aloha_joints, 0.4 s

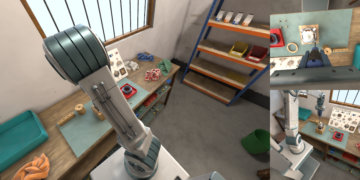R joints -25 21 -27 102 11 60 -15, 538 29 294, -1 0 -100, -16 99 0, 31. Torso joints 590. Base. Camera -15 100 781, 53 -43 -73, -63 -77 0
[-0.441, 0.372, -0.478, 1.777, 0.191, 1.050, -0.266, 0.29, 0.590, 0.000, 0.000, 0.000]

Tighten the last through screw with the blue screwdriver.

[-0.559, 0.405, -0.634, 1.776, 0.273, 1.068, 0.537, 0.19, 0.590, 0.000, 0.000, 0.000]
